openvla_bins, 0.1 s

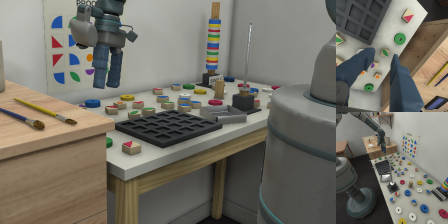R -176 -73 973, -13 99 10, -48 2 -88, 42. Base. Camera 348, 4 -96 -28

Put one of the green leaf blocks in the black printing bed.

122 144 134 123 124 130 120 128 128 128
